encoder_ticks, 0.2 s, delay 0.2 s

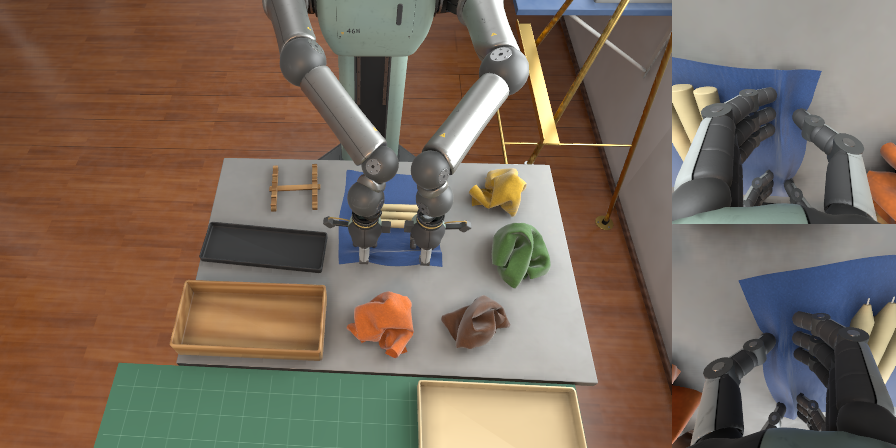R joints 101 -10 -131 45 -67 39 -31, 653 -13 798, -5 0 -100, -100 2 5, 17, tips 0 -18 144, 23 18 146, 0 17 146, -23 18 146. L joints 97 10 -111 54 -80 18 -47, 654 130 799, -3 1 -100, 100 -2 -3, 18, tips 0 19 145, 23 -17 147, 0 -17 146, -23 -17 147. Torso joints 610. Base. Camera 1269 -16 1870, -54 -6 -84, -5 100 -4
3197,1939,561,2555,1285,2496,1692,17,0,-18,144,23,18,146,0,17,146,-23,18,146,3150,2166,789,2667,1142,2248,1511,18,0,19,145,23,-17,147,0,-17,146,-23,-17,147,610,0,0,2048

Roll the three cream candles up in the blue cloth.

3199,1948,572,2573,1283,2485,1698,8,0,-11,143,23,12,145,0,12,145,-23,12,145,3148,2171,792,2679,1140,2245,1517,10,0,14,145,23,-13,146,0,-13,146,-23,-13,146,610,0,0,2048
